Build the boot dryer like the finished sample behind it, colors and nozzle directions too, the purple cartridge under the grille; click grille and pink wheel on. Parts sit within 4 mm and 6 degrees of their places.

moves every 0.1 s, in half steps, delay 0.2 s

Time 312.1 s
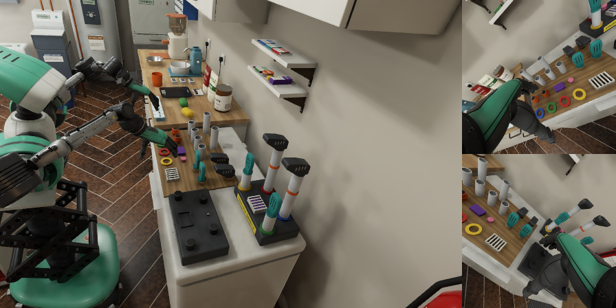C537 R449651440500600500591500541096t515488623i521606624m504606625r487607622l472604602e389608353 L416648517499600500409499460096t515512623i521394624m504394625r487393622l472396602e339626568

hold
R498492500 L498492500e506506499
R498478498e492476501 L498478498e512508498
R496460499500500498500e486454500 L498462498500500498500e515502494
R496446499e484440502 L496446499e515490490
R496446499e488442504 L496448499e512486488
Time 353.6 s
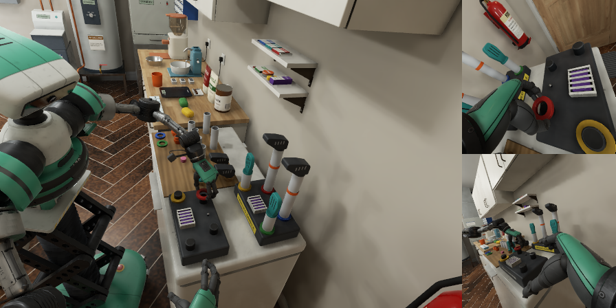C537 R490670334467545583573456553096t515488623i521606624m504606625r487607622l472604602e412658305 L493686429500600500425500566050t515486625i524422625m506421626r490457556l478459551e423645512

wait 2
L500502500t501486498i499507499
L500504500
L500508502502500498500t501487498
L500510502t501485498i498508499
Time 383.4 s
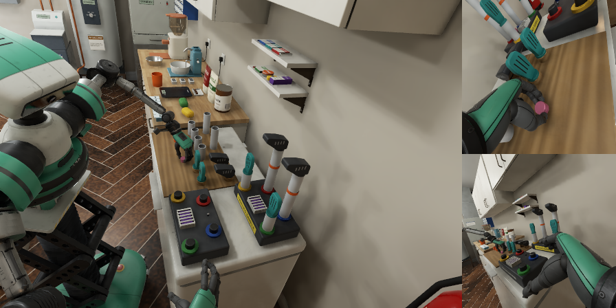C537 R490670334467545583573456553096t515488623i521606624m504606625r487607622l472604602e412658305 L462707507500600500415500552022t515472624i524435625m507434625r490460561l480461556e372617537

L500498500t500488497i499506498m500507498r500499498l500499498
L500492500
L500478500r499499498
L501448496500498500500r499499499l500499499
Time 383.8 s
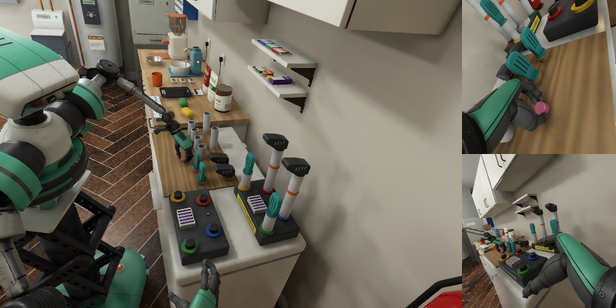C537 R490670334467545583573456553096t515488623i521606624m504606625r487607622l472604602e412658305 L462707507500600500415500552023t515472624i524435625m506434625r491460558l479461553e372617537

L505418489
L508394473500496500500
L515382451500496500500t501486497r500498499l500499499
L526390428500496502500
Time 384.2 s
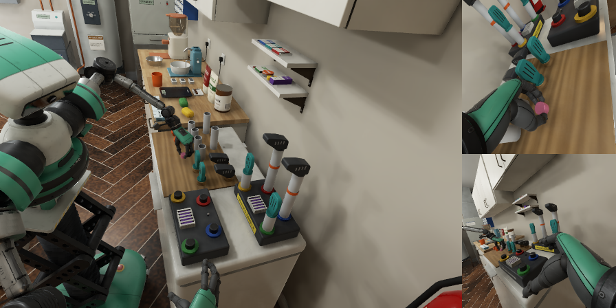C537 R490670334467545583573456553096t515488623i521606624m504606625r487607622l472604602e412658305 L463697506500600500414500551023t515473624i524436625m506434625r490459557l479459552e369614536

L535408408500494502500
L543430391500494500500
L545448380498494500500t501488497i499505499m500506498
L547464374498494500500t501489497
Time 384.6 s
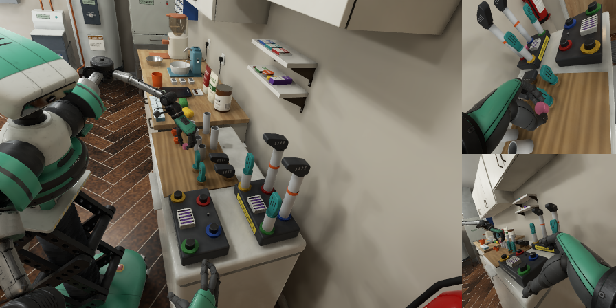C537 R490670334467545583573456553096t515488623i521606624m504606625r487607622l472604602e412658305 L468675493499600501413499548023t515473624i524436625m506434625r490457556l478459551e371614536

L548478372500494500500t501490497i499504499m500505498e625570470
L548492370500494498500t501491497e625560456
L548502368500494498500t500491498
L548516370500494500500t501488497i499506499m500506498
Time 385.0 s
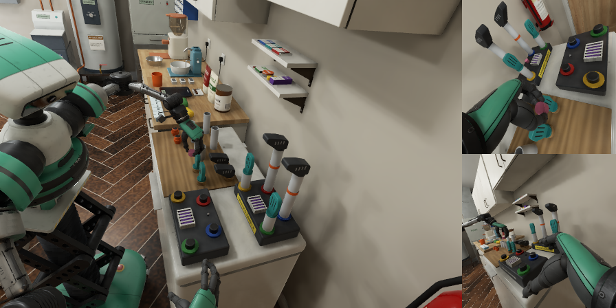C537 R490670334467545583573456553096t515488623i521606624m504606625r487607622l472604602e412658305 L478667468499600500411499545023t515473624i524435625m506434625r490457556l478459551e393628534

L548524370500494500500t501481495i498509498m500509497
L546534372500494500500t501480494
L545542376500494498500i499509497m499510496e581532405
L542556385t501484495m499509497e566528408
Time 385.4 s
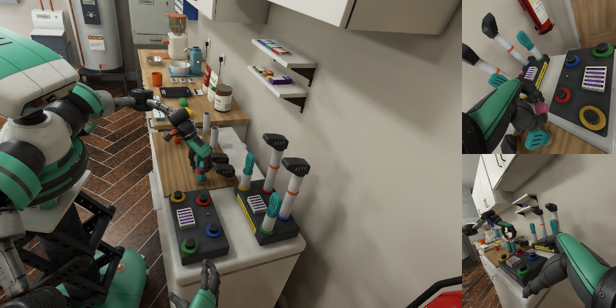C537 R490670334467545583573456553096t515488623i521606624m504606625r487607622l472604602e412658305 L488670441499600501409498541023t515473624i524436625m506434625r490457556l478459551e418639519

L538566396498496498500t501486496i499508497m500508497
L526566426t501487497i499507499m500507498
L514560458i499506499
L506542483t501485496i499507498
